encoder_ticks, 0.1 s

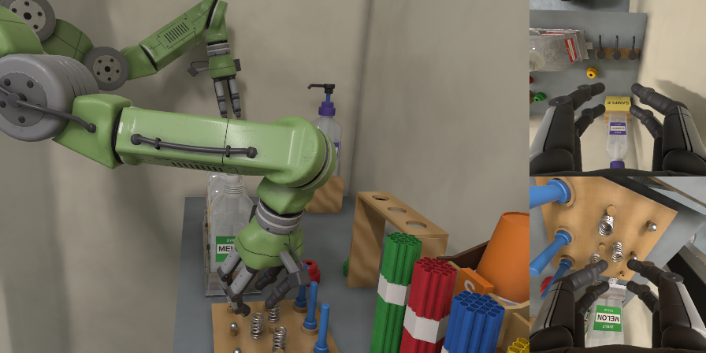R joints 20 -2 37 52 155 122 -75, 459 -258 819, -9 33 -94, -97 -24 1, 26, tips 18 -21 146, 18 21 146, -18 21 146, -18 -21 146. L joints 17 -2 46 80 124 149 8, 527 314 1025, 21 -2 -98, 11 99 0, 36, tips 18 26 147, 18 -26 146, -18 -26 146, -18 26 146. Torso joints 804. Base. Camera 314 -778 1156, 27 92 -27, 96 -27 5
2274,2025,2473,2638,3807,3436,1196,26,18,-21,146,18,21,146,-18,21,146,-18,-21,146,2244,2029,2576,2955,3459,3747,2134,36,18,26,147,18,-26,146,-18,-26,146,-18,26,146,804,0,0,2048

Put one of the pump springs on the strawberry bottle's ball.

2274,2047,2432,2623,3836,3382,1218,18,18,-16,146,18,16,145,-18,15,145,-18,-16,145,2245,2029,2576,2955,3459,3747,2134,36,19,27,147,18,-27,147,-18,-27,147,-18,27,146,804,0,0,2048
